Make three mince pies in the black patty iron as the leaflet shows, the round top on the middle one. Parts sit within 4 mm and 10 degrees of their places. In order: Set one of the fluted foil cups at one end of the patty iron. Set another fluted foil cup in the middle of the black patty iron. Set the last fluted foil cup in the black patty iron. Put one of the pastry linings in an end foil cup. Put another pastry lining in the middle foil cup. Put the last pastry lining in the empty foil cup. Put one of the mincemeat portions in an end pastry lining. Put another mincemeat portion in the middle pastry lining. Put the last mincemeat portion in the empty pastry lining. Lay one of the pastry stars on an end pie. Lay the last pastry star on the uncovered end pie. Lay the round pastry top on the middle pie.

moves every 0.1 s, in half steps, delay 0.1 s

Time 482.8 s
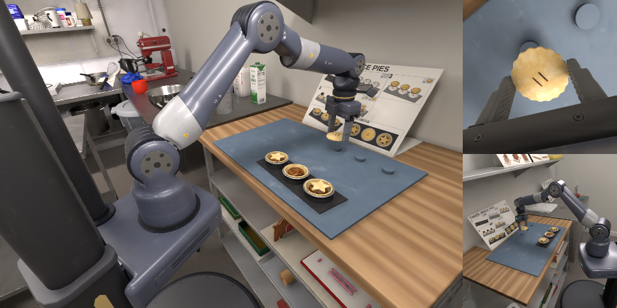C530 R584590424500600500532500405065e513500391

R451494461501466502500
R450498459500466500500
R451498461500468500500
R451498461500466500500
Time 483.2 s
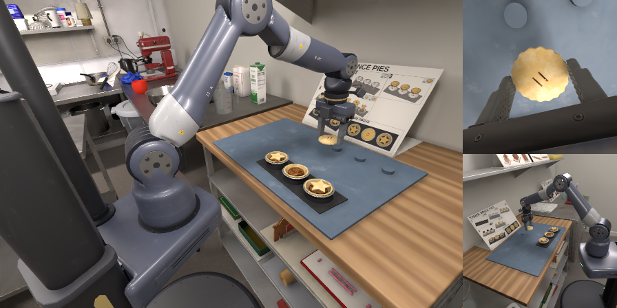C530 R574590416500600500555500416065e506491386

R452498463500466500500
R451498461500466500500
R451498461498466501500
R451498461498468501500
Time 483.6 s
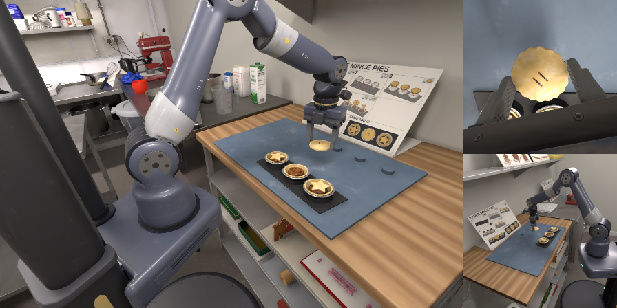C530 R563590407500600500574500433065e498484382

R451500461500468500500
R451500461501466502500
R452498463501466502500
R452498463500466500500
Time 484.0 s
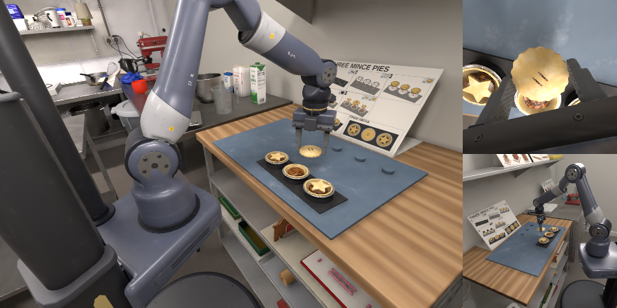C530 R552590399500600500589500454065e491478377

R457498464500468500500
R461498467500466500500
R465498472500466500500
R472500478498466501500
